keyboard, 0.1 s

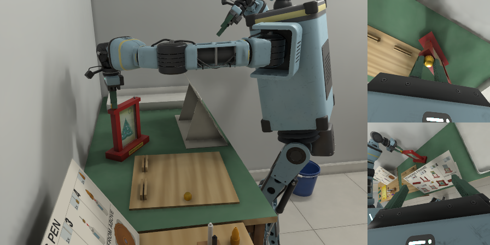R 186 187 1684, -63 68 -38, -7 43 90, 110. L -282 418 1223, 0 100 0, -34 0 94, 25. Base. Camera 652, 0 38 93, 100 1 0

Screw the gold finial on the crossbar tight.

L> z21
